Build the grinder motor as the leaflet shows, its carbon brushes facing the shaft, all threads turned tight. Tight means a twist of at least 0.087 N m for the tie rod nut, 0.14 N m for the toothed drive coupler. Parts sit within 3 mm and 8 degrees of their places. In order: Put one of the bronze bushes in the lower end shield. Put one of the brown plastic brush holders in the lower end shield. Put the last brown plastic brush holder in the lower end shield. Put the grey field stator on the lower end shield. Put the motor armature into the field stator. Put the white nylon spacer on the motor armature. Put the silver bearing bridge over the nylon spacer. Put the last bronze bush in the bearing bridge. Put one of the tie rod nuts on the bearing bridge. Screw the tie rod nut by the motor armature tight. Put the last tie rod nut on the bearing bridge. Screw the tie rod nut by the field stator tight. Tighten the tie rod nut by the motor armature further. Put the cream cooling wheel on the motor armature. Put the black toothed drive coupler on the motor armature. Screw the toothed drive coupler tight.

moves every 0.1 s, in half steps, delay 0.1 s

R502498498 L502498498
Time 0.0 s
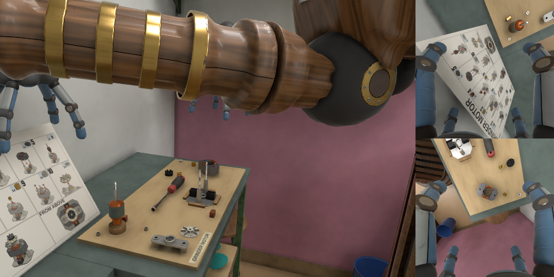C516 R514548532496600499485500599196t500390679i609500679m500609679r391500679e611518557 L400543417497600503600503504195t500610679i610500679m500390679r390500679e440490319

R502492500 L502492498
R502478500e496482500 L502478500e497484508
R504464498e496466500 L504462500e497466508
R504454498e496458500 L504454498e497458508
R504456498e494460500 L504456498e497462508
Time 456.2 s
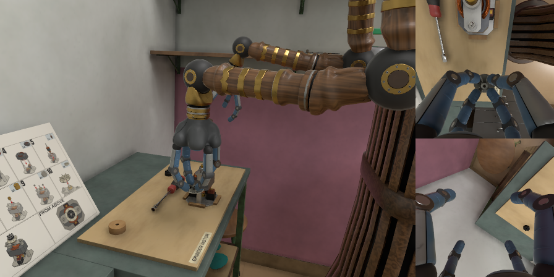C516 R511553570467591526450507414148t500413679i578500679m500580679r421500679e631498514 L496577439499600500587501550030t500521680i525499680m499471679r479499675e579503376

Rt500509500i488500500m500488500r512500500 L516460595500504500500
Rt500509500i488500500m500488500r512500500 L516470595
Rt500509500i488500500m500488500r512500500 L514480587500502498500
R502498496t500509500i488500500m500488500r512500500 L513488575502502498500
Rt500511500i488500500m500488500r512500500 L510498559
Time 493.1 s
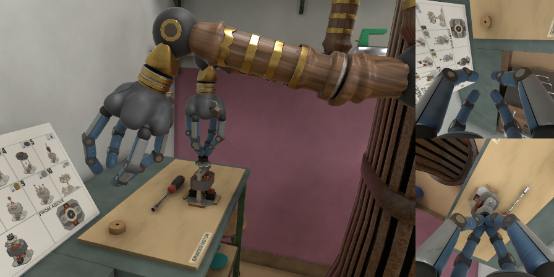C516 R500569472499600501422499563007t500486679i513500678m501512678r488500678e601503496 L457552385458591502581536547042t500531679i531500679m500469679r469500679e589501370

R504516500498596500500i503504502
R502516500498596500500t500504498m498501501
R502518502498596500500r497498502
R504518502498596500500t500504498m498501501
R504518502500596500500t500504498
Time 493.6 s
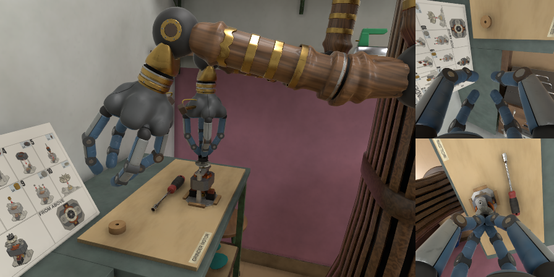C516 R500569471500600500501500600006t500487679i513501679m500513679r488500679e601503496 L457552385458591502581536547042t500531679i531500679m500469679r469500679e589501370

R504518502500594500500
R504518502500570500500t500501500m498502501
R504518502500534500500t500499501i504502502
hold
Rr497497502
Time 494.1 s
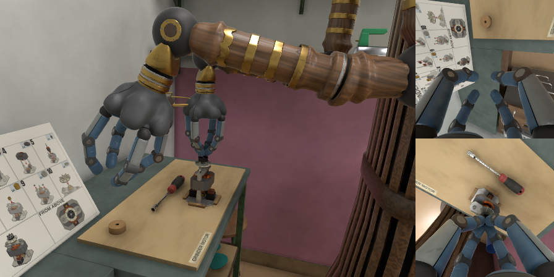C516 R500569471500600500548500588005t500488679i512501679m500513679r488501679e601503495 L457552385458591502581536547042t500531679i531500679m500469679r469500679e589501370

Rt500499500i504501502
R506508502
R506492502
R504488502500476502500i504501502m499501501r496497502
R502490502500438502500i500499500m501499500r499500500
R504496500500414500500i498498499r502501499
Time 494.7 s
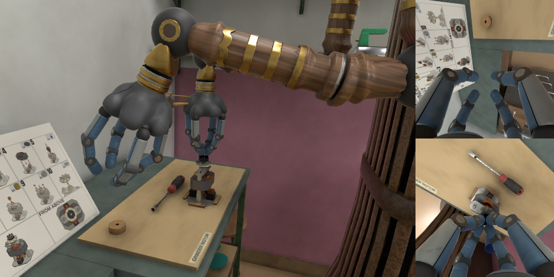C516 R500568472500600500535500594008t500487679i516502681m499514680r485498681e602503496 L457552385458591502581536547042t500531679i531500679m500469679r469500679e589501370

R504498500500406500500i497498498m501499499r502502498
R502500500500406500500r502501499
R502500500500406500500
R502500500500406500500
R502500500500406500500e495500508
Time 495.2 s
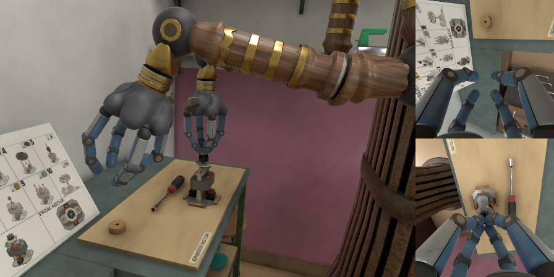C516 R500567472500600500450500587007t500487679i513500679m500513679r486500679e602503496 L457552385458591502581536547042t500531679i531500679m500469679r469500679e590501369

R502498500500406500500
R502498500500402500500
R502500502500406500500
R504500500500406500500
R504500500500406500500
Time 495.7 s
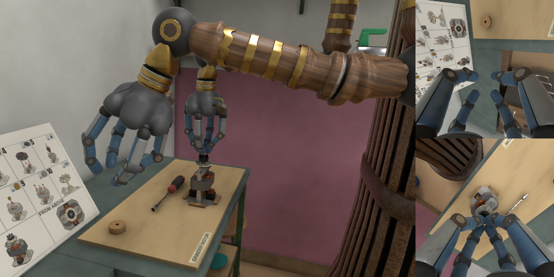C516 R500567472500600500401500516007t500487679i513500679m500513679r486500679e602503497 L457552385458591502581536547042t500531679i531500679m500469679r469500679e590501369

R502500502500406500500
R502500502500406500500
R502498500502406500500
R502498500502408500500
R502500500500408500500
